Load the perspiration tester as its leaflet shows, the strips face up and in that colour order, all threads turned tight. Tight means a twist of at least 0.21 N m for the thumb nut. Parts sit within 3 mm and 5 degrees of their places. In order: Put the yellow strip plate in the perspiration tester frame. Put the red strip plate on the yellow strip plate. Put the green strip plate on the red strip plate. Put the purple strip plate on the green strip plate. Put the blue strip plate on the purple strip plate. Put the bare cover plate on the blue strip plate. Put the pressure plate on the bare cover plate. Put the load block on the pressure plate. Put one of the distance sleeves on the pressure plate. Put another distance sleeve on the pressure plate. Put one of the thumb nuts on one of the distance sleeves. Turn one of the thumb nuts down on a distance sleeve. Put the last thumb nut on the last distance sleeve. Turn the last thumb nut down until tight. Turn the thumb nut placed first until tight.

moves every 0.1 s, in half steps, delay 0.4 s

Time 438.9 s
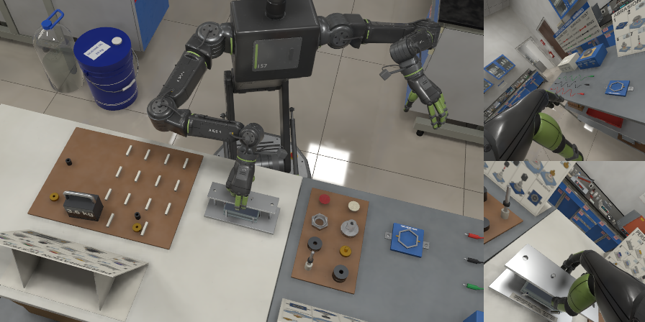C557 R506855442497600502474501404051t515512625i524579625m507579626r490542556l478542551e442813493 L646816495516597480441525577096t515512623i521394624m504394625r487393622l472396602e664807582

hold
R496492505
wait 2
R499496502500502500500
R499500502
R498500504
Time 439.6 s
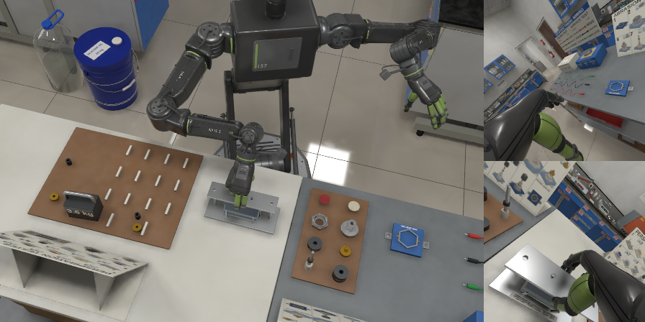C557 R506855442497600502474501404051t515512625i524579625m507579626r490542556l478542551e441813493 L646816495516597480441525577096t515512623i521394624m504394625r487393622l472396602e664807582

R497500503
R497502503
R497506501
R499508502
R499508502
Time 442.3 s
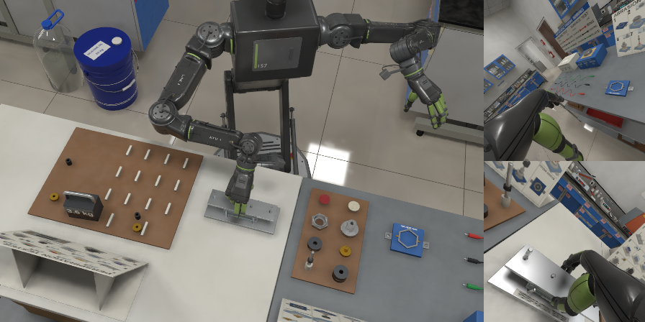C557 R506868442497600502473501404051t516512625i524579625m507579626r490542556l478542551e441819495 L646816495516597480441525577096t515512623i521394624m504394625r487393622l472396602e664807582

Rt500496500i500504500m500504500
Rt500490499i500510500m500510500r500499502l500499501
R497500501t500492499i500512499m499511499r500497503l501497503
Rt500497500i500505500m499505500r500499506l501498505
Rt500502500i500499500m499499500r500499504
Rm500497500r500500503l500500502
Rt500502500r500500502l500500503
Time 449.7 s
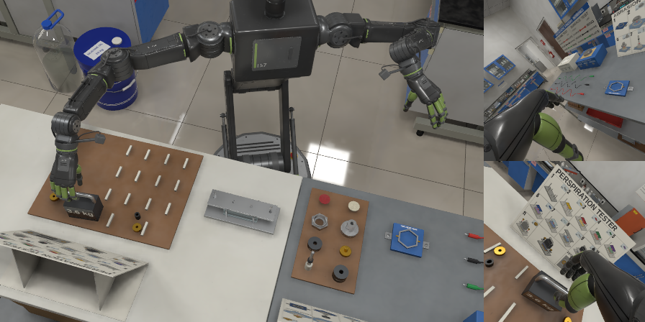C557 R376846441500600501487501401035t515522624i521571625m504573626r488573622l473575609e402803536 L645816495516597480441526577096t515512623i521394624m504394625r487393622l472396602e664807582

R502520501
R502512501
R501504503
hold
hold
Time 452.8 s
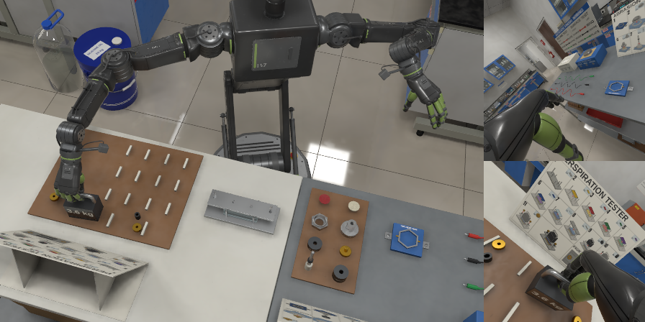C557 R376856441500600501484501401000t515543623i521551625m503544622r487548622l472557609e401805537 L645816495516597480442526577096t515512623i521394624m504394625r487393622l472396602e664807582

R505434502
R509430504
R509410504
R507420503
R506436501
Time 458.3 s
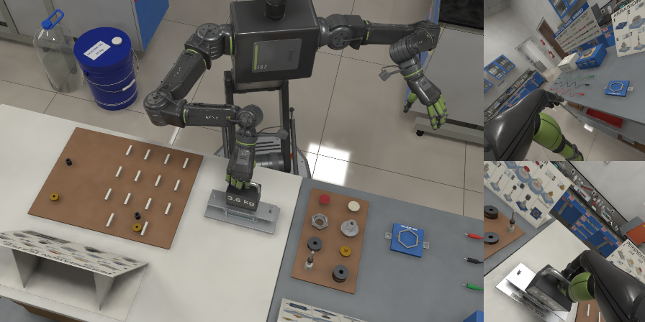C557 R507836443500600502480502402000t516543623i521552626m503545623r487548622l473556609e441803493 L645816494516597480441525577096t515512623i521394624m504394625r487393622l472396602e664808581

hold
hold
R501466503
R501462503
R501458503
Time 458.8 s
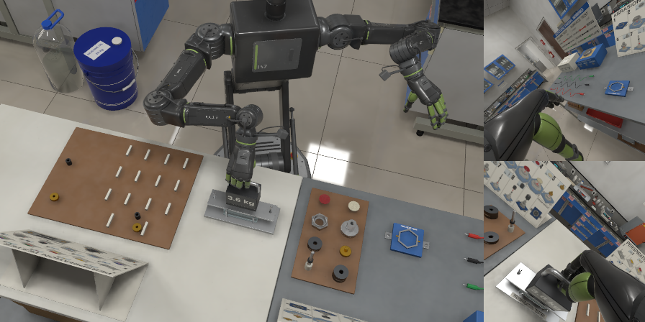C557 R507836443500600502480502402000t516543623i521552626m503545623r487548622l473556609e441803493 L645816494516597480441525577096t515512623i521394624m504394625r487393622l472396602e664808581

Re501488498
Re500490500
R499466502e498488499
Re500490500
hold
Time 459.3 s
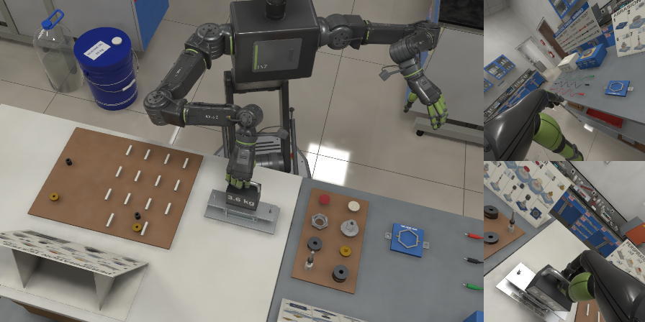C557 R507835443500600502480502402000t516543623i521552626m503545623r487548622l473556609e441803493 L645816494516597480441525577096t515512623i521394624m504394625r487393622l472396602e664808581

R499468502497498501500
R497468501497494501500
R497468503497494501500
hold
hold
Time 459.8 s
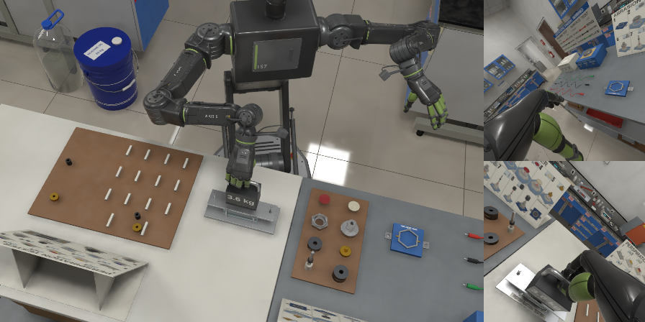C557 R507835443500600502480502402000t516543623i521552626m503545623r487548622l473556609e441802493 L645816494516597480441525577096t515512623i521394624m504394625r487393622l472396602e664808581

hold
hold
hold
hold
R501482503e497498501
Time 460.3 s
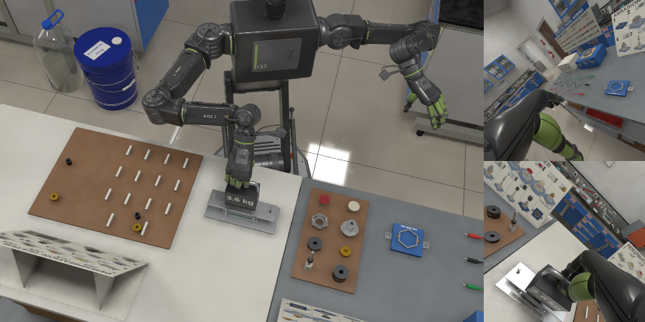C557 R506835443499600502483502401000t516543623i521552626m503545623r487548622l473556609e440803493 L645816494516597480441525577096t515512623i521394624m504394625r487393622l472396602e664808581

R502494501e501496498
R502492501498500499500e497504501
R501478503e503492497
R501470503e497494501
R501476503e503500499 Le501492503
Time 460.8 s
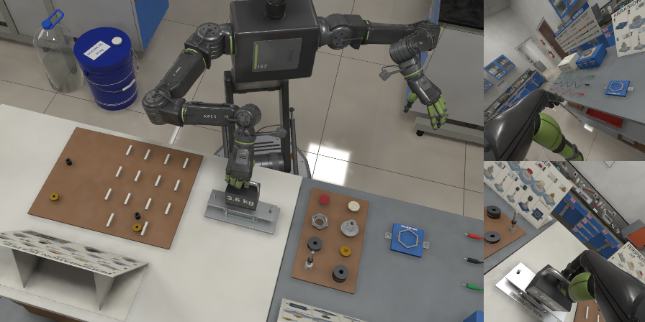C557 R507835443499600501484501401000t516543623i521552626m503545623r487548622l473556609e440803493 L645816494516597480441525577096t515512623i521394624m504394625r487393622l472396602e664808581

R502480501e503490497
R501484503e501498498
R499478502497500501500e501498498
R501478503e501496498
R501476503e501492498
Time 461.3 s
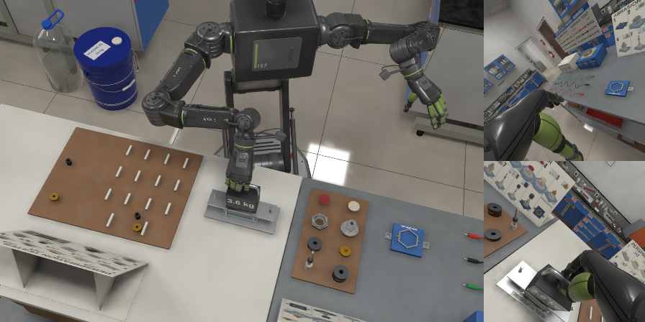C557 R507840443500600501484501401000t516543623i521552626m503545623r487548622l473556609e439805494 L645816494516597480442525577096t515512623i521394624m504394625r487393622l472396602e664808582

R501476503e500494500
Re501492498
R499476502e500496500
Re500494500
Re500494500
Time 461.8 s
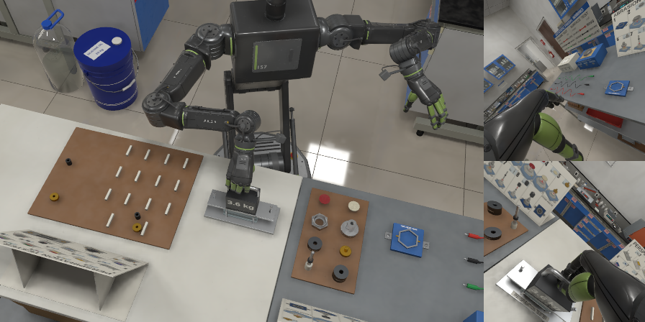C557 R507842443500600501484501401000t516543623i521552626m503545623r487548622l473556609e439806494 L645816495516597480441525577096t515512623i521394624m504394625r487393622l472396602e664807582

Re500494500
Re500494500
Re500494500
Re500494500
Re500494500
Re500494500
R499498502498500499500t503528486i498481492m502495497r501496498l500499500e500492500
Rt501510496i500493498m501498499r500499499e500492500
Rt500499500i499501500m499502500r500502500l500501500
Rt499497500i499502499m498504500r500504500l500502500
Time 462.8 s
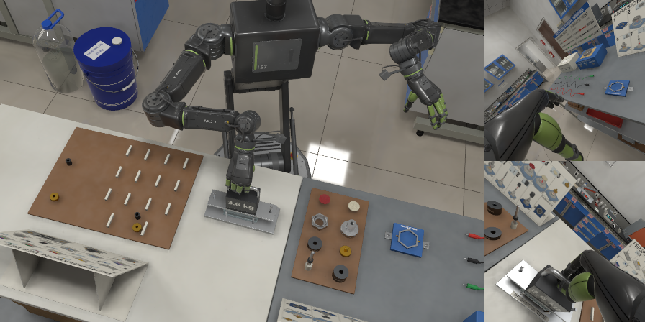C557 R507842443500600501484501401000t516543623i521552626m503545623r487548622l473556609e439807494 L645816494516597480441525577096t515512623i521394624m504394625r487393622l472396602e664807582

Rt499496500i500504499m498506500r500505500l500506500
Rt499482500i500517498m498520501r500524501l500512500
Rt499471500i499521500m499528501r500525500l499517501
Rt499480500i499517500m500524501r499520500l500513500
Rt500493500m502512501r501508499l500510500
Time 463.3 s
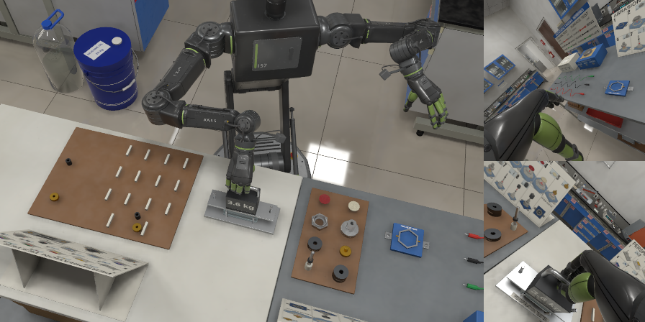C557 R507842442500600500484500401000t516539624i521554626m503548623r487550622l473557609e439806494 L646816495516597480441525577096t515512623i521394624m504394625r487393622l472396602e664807582

Ri500502500m502503501
Rm502500501
hold
R498498504
R498496504
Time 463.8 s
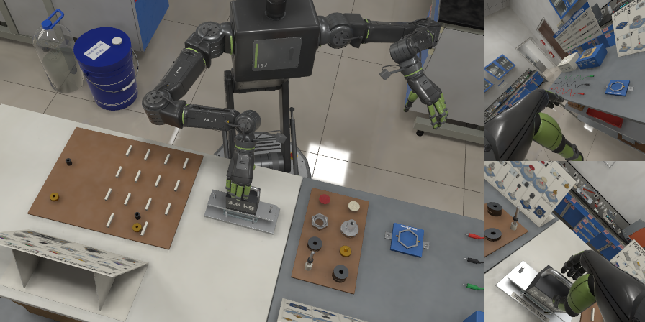C557 R507842442500600500484500401045t515516624i521576625m502576625r487576622l472576610e439806494 L646816495516597480441525577096t515512623i521394624m504394625r487393622l472396602e664806582

R497494501
R497488501
R497486501
R498490504
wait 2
R497496501
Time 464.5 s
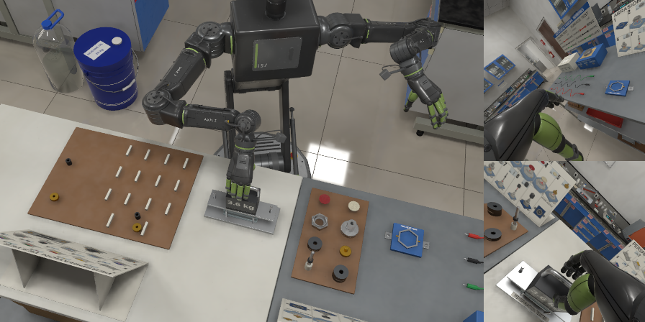C557 R507841442500600500484500401043t515517624i521576625m504576625r488577621l472578610e439805494 L646816495516597480441525577096t515512623i521394624m504394625r487393622l472396602e664806582

hold
R497498501
R497500501
R496504500
R495506502
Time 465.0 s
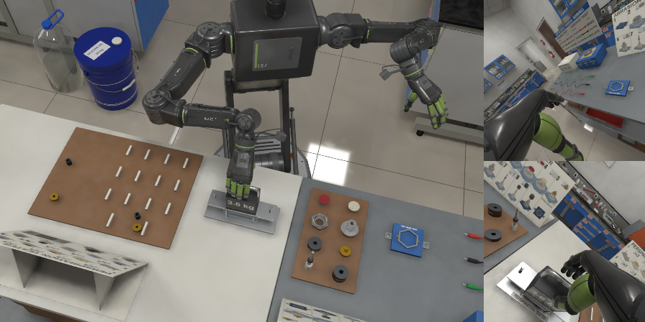C557 R507840443500600500484500401043t515517624i521576625m504576625r488577621l472578610e439805494 L646816495516597480441525577096t515512623i521394624m504394625r487393622l472396602e664806582

R495506502
hold
hold
hold
Rt499499501i500502501m500499499
Rt499492502i499510502m500487493r500493498l500498499
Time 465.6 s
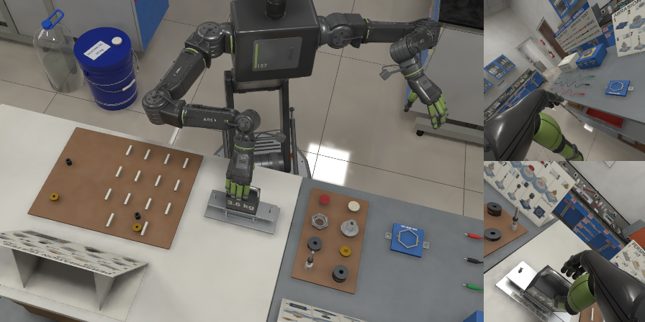C557 R507841442500600500484500401043t515517624i521576625m504576625r488577621l472578610e439805494 L646816495516597480441525577096t515512623i521394624m504394625r487393622l472396602e664806582

Rt500482501i497520500m501472476r501474485l503482495
Rt500475499i495523498m502471463r502465465l506466480
Rt501479497i496519496m502483460r502475456l506465459
Rm501491475r501489465l504480460
Ri499504499m500498490l501496473
Rm500500495
Rr500500498
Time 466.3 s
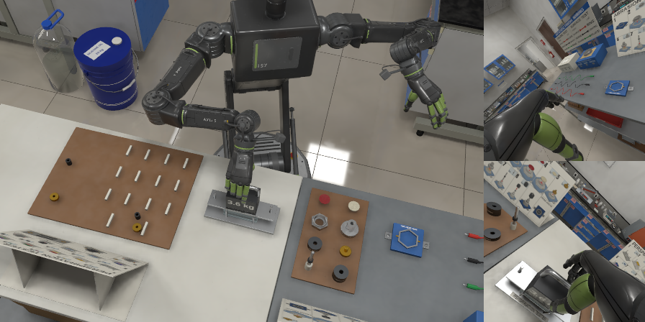C557 R507842442500600500484500401058t515500626i518596626m505552604r489550605l475557603e439806494 L646816495516597480441525577096t515512623i521394624m504394625r487393622l472396602e664806582

Rr500500498l500500498
Rl500500499
R497496501t500510502i500495502r500501497
R497482503500498500500t500518502i500489502
R495464502499494502500i500489501
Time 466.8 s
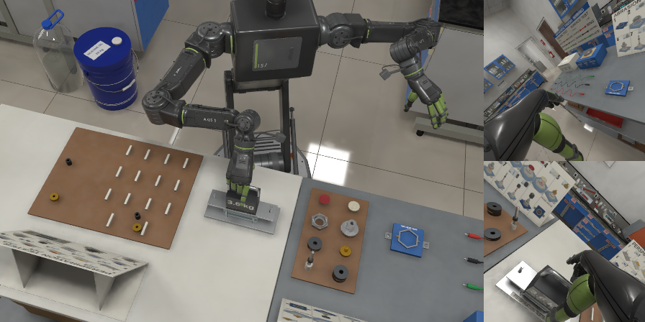C557 R507842442500600500484500401071t516488623i515606624m506544575r490539569l479539561e439805494 L646816495516597480441525577096t515512623i521394624m504394625r487393622l472396602e664806582

R484440501500486504500t500511500i500488500
R469426501499480506500t500511500i500489500
R438446501499472506500t500513500i500488500
R413484498499468508500t500512500i500488500
R396516497499470508500t500509500i500489500
R396536497499472508500t500501499i500496499l500500499e426514565
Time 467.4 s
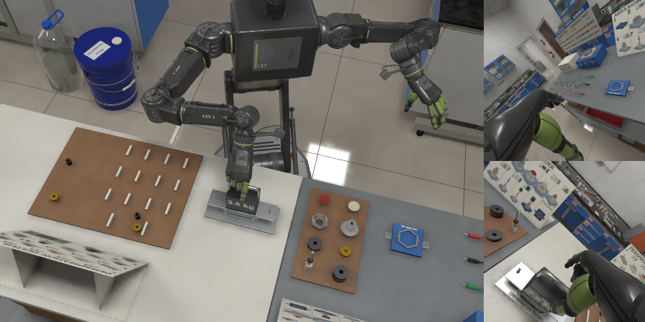C557 R506835442498600500489500401047t516506625i515592625m506544574r490540566l479539560e438802494 L646816495516597480441525577096t515512623i521394624m504394625r487393622l472396602e664806582

R399544496499472508500t501515497i502484497m500500498r500500498l500501498e431512570
R399544496499472508500t500502499i500495499m500500499r500500499l500501500
R398544498497472507500t501517496i502482496m500500498r500500498l500500499
R398544498497472507500t499496501i499504501m500500501r500500501l500500501
R398544498497472507500t499494502i499506502
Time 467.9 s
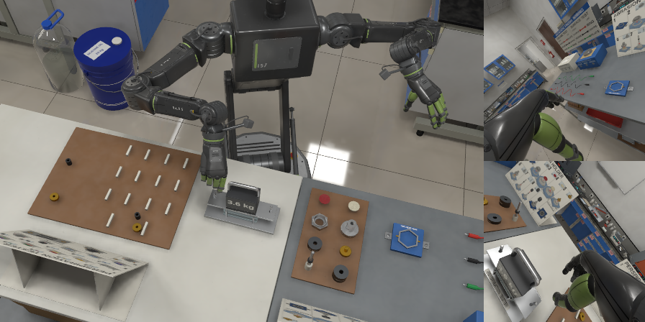C557 R483832441491600498515499401023t516521625i515575625m506544574r490540566l479539560e421802507 L645816495516597480442525577096t515512623i521394624m504394625r487393622l472396602e664806582

R399544496497472507500t499490502
R399544496495472506500
R398544498495472506500
R398544498494474508500
R401546497494474508500
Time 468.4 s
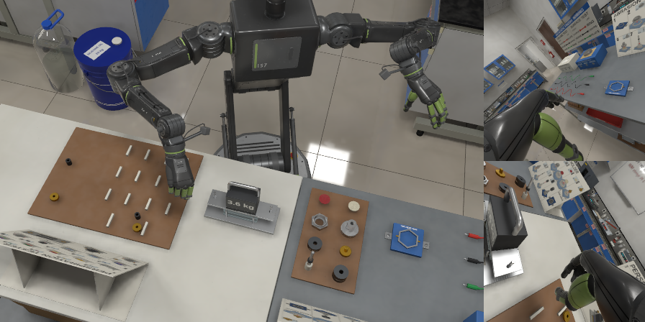C557 R456844439485599493541499409013t515527624i516568625m506544574r490540566l478539559e407805525 L646816495516597480441525577096t515512623i521394624m504394625r487393622l472396602e664806582

R413550498495474506500
R430552499495476506500
R461546500496484505500
R487532500498490504500
R499514502499496502500
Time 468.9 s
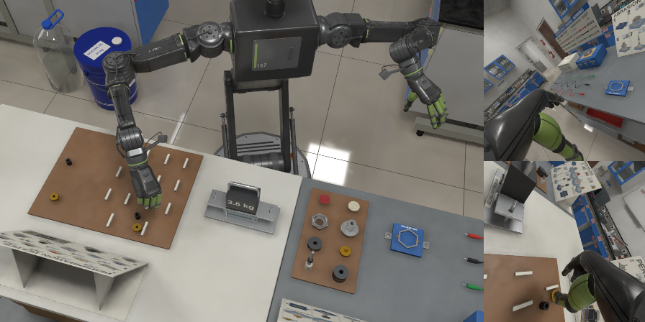C557 R429857437482597484562499422020t515522624i516571626m506544574r490540566l478539560e402806535 L645816495516597480441525577096t515512623i521394624m504394625r487393622l472396602e664806582

hold
hold
hold
R500498500
hold
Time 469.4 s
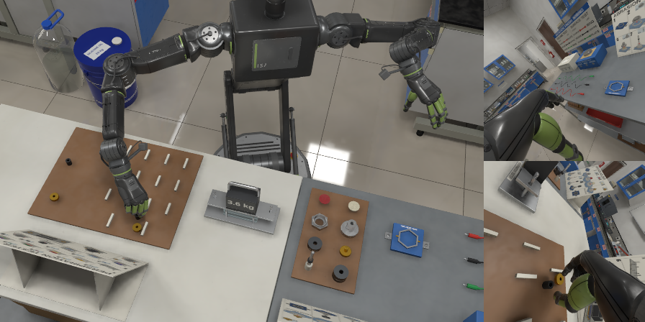C557 R419868436482596480572499430020t515522624i516571626m506544574r490540566l478539560e402809535 L645816495516597480441525577096t515512623i521394624m504394625r487393622l472396602e664806582

hold
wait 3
R504496502
hold
hold
R501498503
